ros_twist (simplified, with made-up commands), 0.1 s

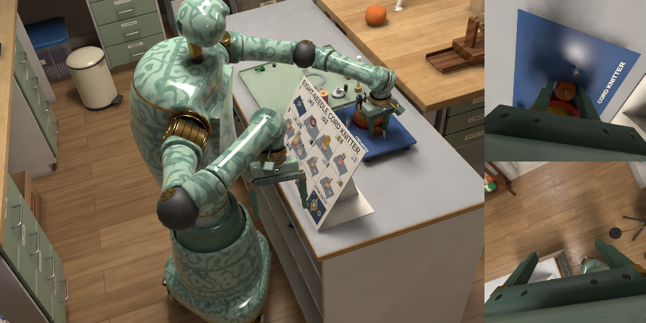R 344 -399 283, 10 -40 -91, -96 -26 1, 110. L 620 168 53, 0 1 -100, -88 -48 -1, 43. Base. Camera 482 -1248 1241, -18 71 -68, 98 13 -12

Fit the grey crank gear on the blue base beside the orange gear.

right_twist: {linear: {x: 0.000, y: 0.000, z: 0.000}, angular: {x: 0.00, y: 0.00, z: 0.00}}
right_gripper: {position: 0.110}
left_twist: {linear: {x: -0.001, y: 0.004, z: 0.067}, angular: {x: 0.00, y: 0.00, z: 0.00}}
left_gripper: {position: 0.049}
cmd_vel: {linear: {x: 0.000, y: 0.000}, angular: {z: 0.00}}
